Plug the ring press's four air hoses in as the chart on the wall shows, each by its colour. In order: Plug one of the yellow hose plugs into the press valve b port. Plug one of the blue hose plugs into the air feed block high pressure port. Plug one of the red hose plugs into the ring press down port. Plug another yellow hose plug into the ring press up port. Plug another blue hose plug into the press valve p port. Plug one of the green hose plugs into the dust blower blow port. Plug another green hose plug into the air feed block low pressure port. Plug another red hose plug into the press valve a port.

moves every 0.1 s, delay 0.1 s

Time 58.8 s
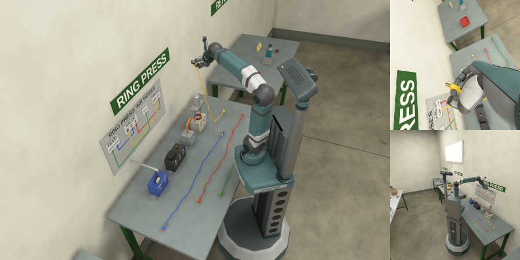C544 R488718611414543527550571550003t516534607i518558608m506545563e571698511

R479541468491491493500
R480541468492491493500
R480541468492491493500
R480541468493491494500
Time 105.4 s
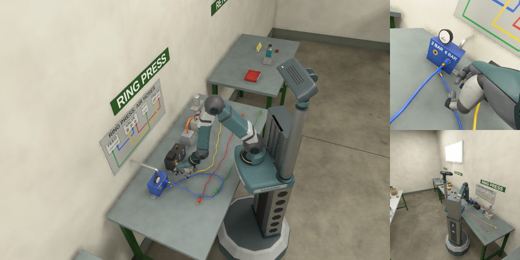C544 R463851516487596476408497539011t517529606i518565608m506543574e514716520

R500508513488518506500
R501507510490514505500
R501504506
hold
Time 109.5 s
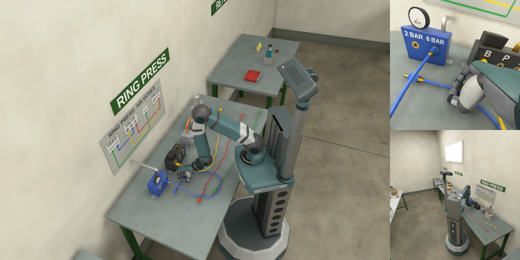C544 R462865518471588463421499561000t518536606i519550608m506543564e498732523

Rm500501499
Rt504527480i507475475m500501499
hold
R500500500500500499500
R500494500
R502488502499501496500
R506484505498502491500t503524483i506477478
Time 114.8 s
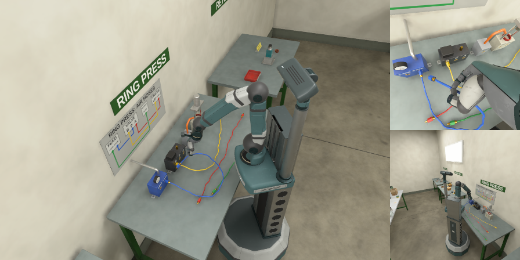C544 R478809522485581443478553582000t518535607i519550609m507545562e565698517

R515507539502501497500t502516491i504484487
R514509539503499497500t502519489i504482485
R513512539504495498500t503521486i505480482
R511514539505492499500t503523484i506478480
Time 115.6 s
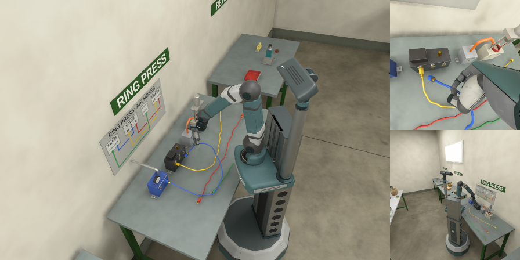C544 R487819551496587451471546584000t518536607i519550609m507545562e556699522

R511526521503493498500
R510527516502496498500t504526480i507475475
R510527512501498498500
R509527510t503524483i506477478
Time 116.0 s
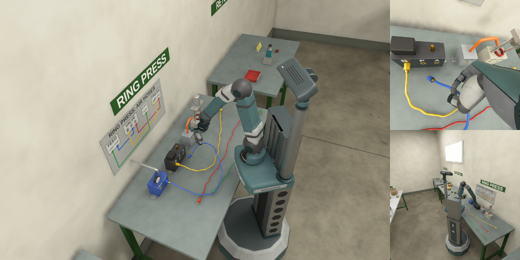C544 R491830560503589455463543582000t518536607i519550609m507545562e547701530

R509526509500499498500t503520487i505480483m500501498
R509526509t502516490i504483486
R508524508500499499500t502514492i504485488m500500499
R508522507m500500501
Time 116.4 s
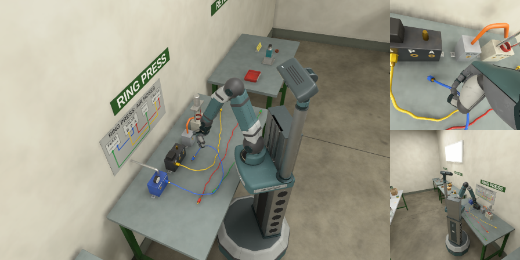C544 R494841564506589455463544582000t518536607i519550609m507546561e539705538

R507520507500500499500
R507519506500500499500m500500501
R506517506
R506515505
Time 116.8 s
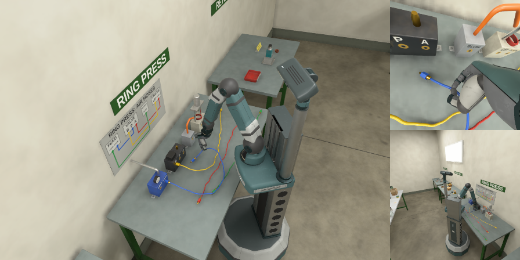C544 R497850566508589455464545582000t518535607i519550609m507546562e534710545

R506514505
R506514504501501500500
R505514505
R505514505
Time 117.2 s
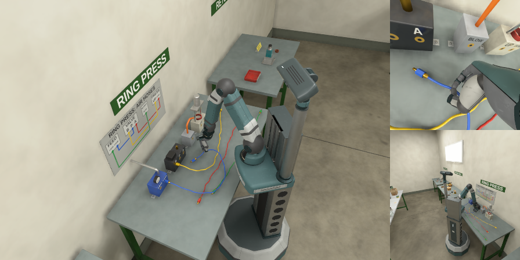C544 R499856568508589456464544582000t518535607i519550609m507546562e530713550

R506515505
R506514504m500499501
R504509503t501510494i502492492m500499503
R501503501500500500500t500500499i500505497m500497505
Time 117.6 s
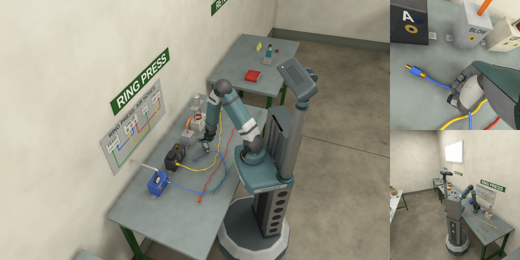C544 R501862570508589456465544583000t518535607i519550609m507545562e527718554

Rt499492501i498516499m500500507
R501500500t500489502i498517500m500500509
Rt500491502i498516501
Rt500497499i498513501m500499504
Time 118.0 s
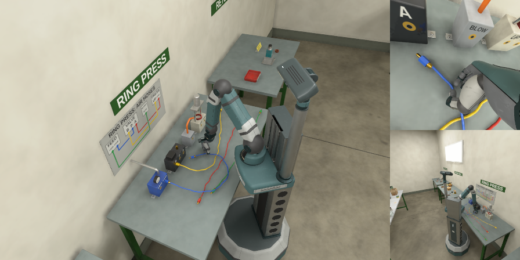C544 R501863570508590456465543583007t517529607i519560606m507544570e527718555

Ri498511502m500500502
Ri498510503
Ri498509503
Ri498509503
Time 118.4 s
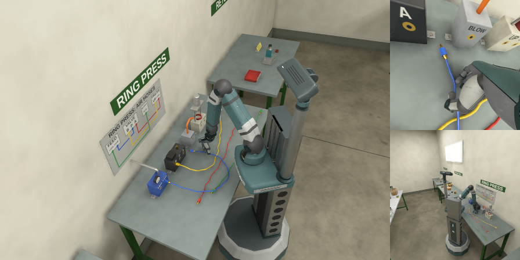C544 R502862571507590457464543583014t517526607i518567606m507543574e527718555

hold
R499502499i498508503
R499493499
R498483499i498507503
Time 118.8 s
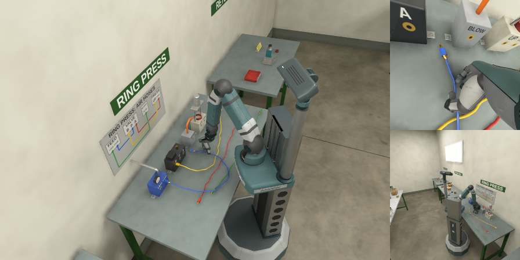C544 R502862571507590457464542583015t517526606i517570607m507544575e528718555

R498473499i500499501
R500469499i501494499
R500470499i501493498
R500474500
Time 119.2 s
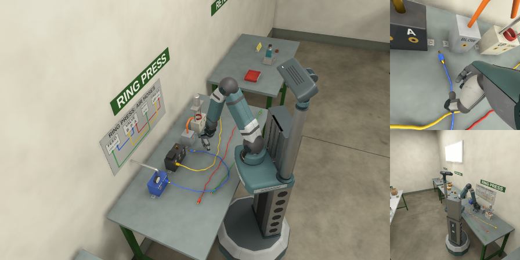C544 R502851571508590456465543583016t517526606i517571609m507544575e534711548

R499484500
hold
hold
R500500500
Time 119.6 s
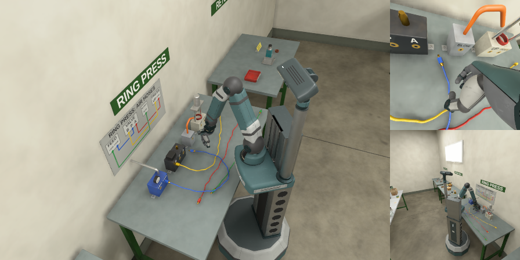C544 R501845571508590456465544583014t517526606i517568608m507544575e539707543

R501499501
R508497509500504500500
R517495519500509500500
R526491529500513500500
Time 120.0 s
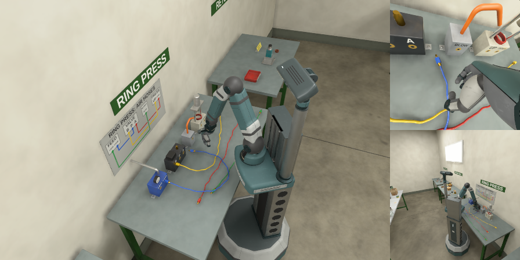C544 R503845573506590456468544584014t517526606i517568608m507544575e540707544

R533489537500515500500
R536488541500517500500
R538488542500517500500
R539487542500516500500
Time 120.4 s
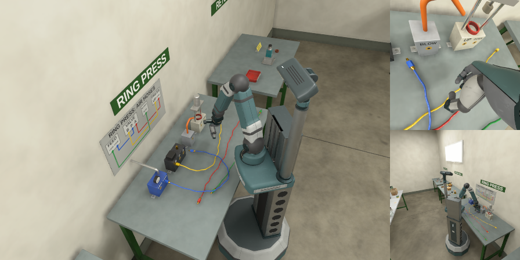C544 R515840588496589455487544589014t517526606i517568608m507544575e547706546

R539487543500515500500
R538488542500514500500
R537488540500513500500
R532490534500510500500
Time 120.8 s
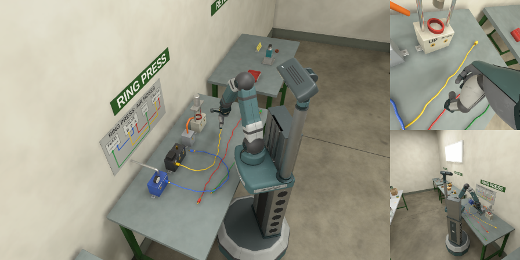C544 R528835605487589457506544590014t517526606i517568608m507544575e554706550

R526492526500508500500
R516496515
R507498506
hold
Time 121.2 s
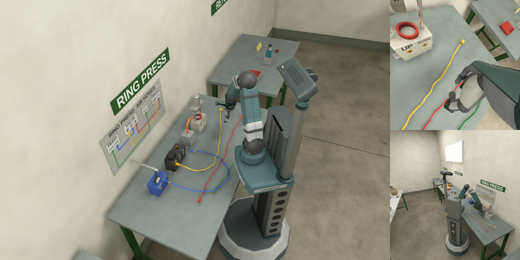C544 R536832615483589458515544588014t517526606i517568608m507544575e558707553

hold
hold
B495500504
B486500511
B475500521
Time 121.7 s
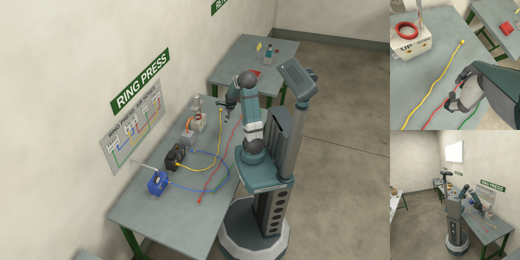C544 R537832615483589458515544589014t517526606i517568608m507544575e558707553

B464499530
B455498539
R500500500 B446498545
B439497549
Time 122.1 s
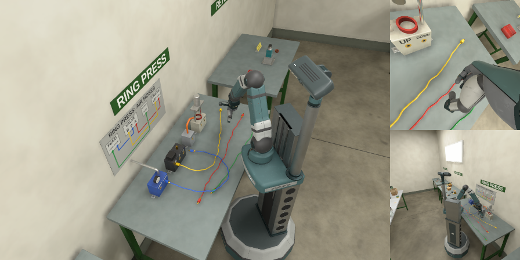C544 R542832614487589457507544590014t517526606i517568608m507544575e569707554

B434497554
B431496558
B430496558
R499500500 B429496558
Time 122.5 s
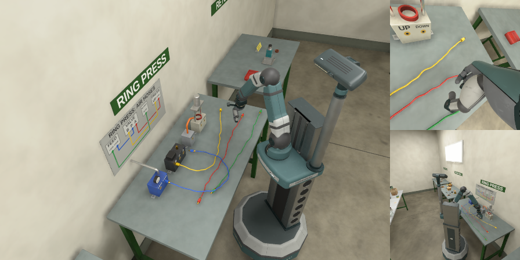C544 R554832613493589456494544590014t517526606i517568608m507544575e589707558

B432496555
B436497552
B441497548
B449498542
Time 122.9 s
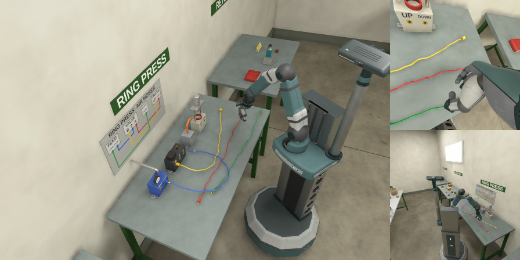C544 R566832615501589455479544587014t517526606i517568608m507544575e610707566

B457498536
B467499527
B478499518
R500500500 B489499508
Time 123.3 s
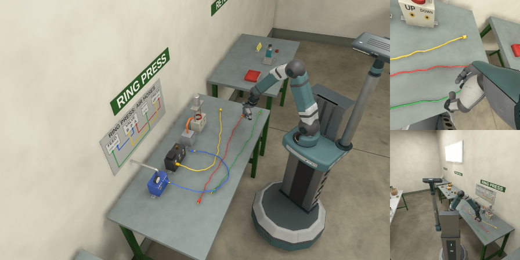C544 R574832617505589455470544585014t517526606i517568608m507544575e623707573

hold
hold
hold
hold
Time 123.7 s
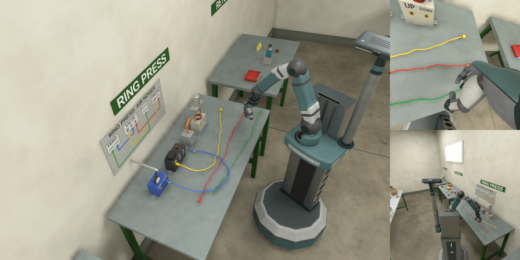C544 R576832618506589456469544584014t517526606i517568608m507544575e625707575

R499504509503494501500 B500500500
R498509518507488501500
R497513527511482501500
R497516532513478501500
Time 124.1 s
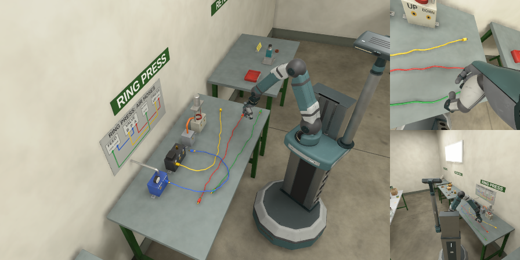C544 R575834621509591460462540583014t517526606i517568608m507544575e624708577

R497517534515476500500
R497517535516476499500
R497517535517476498500
R497517534518477497500
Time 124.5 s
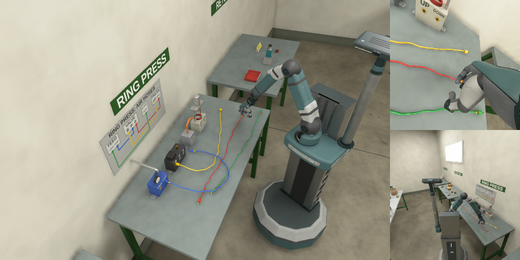C544 R574841636518597483436524573014t517526606i517568608m507544575e620713584

R498518533518477496500
R498518533519478495500
R498517532519479495500
R498517530518481494500
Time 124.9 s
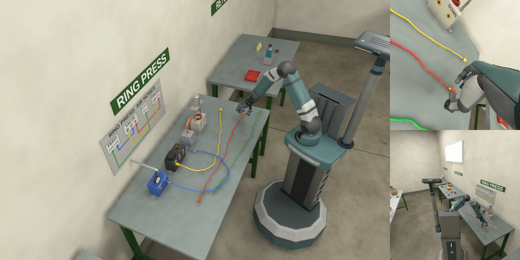C544 R572848651523596515416512552014t517526606i517568608m507544575e616720592

R498514525515484494500
R499511519512488495500
R499506511
R500502504503498499500
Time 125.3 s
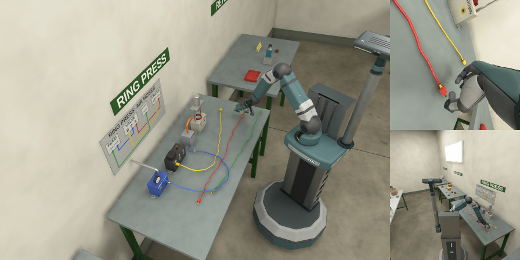C544 R571854662523589540406509534014t517526606i517568608m507544575e613726599

hold
hold
hold
R502509500499501501500
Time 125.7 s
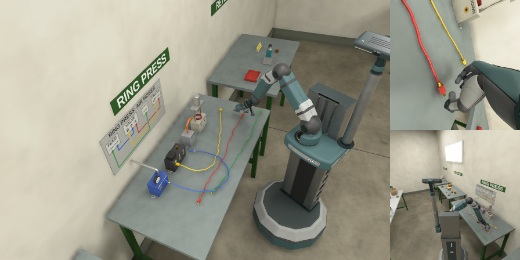C544 R571854663523587543406509532014t517526606i517568608m507544575e613727599

R504518501499502501500
R505521501499502501500
R504517502
R502513502500501500500
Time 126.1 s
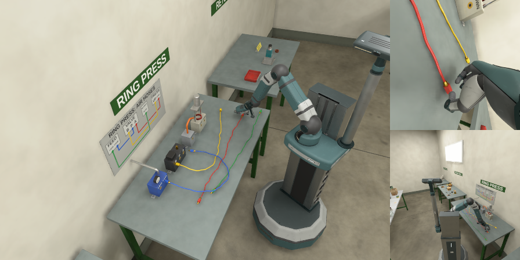C544 R572860664523588542406509534014t517526606i517568608m507544575e611731602

R501511502
R501507501
hold
Rt500502500i500496501
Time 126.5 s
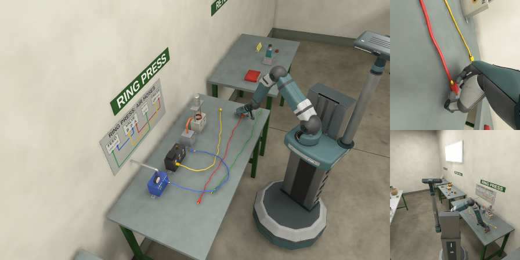C544 R573864664523588542407508535014t517526606i517567607m507544575e610734604

hold
Rt500502500i500496501
Rt500503500i500495500
Rt500503500
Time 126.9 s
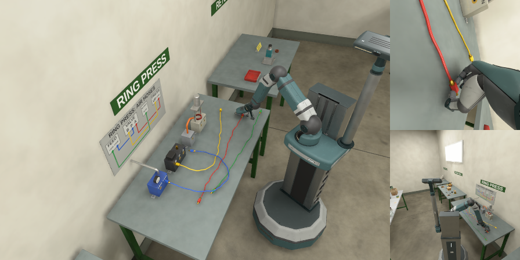C544 R572864664523588542407508535010t517528606i518564608m507544575e610734604

Rt500503500i500495500
Ri500496501
Rt501503498i501496498m500500499
Rt502514492i503487492m500500497
